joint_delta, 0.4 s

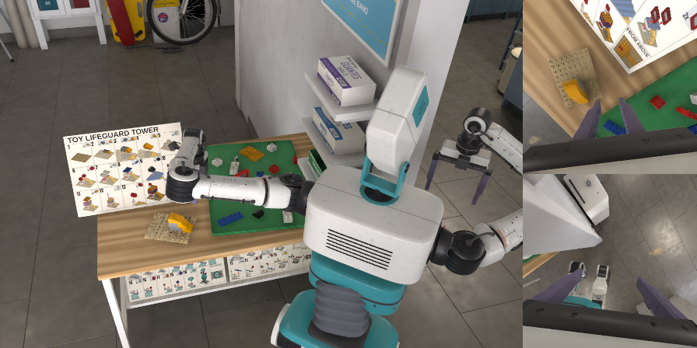R joints 107 42 -65 115 -61 115 -97, 330 -174 303, 0 0 -100, 0 -100 0, 128. L joints 72 130 -84 106 -82 79 76, 133 640 96, -1 3 -100, 98 18 0, 42. Torso joints 262. Base. Camera -895 -132 1246, 69 34 -64, 46 -89 2

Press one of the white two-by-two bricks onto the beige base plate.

R499500500501499499500500 L468326575424462528522500 B500500500
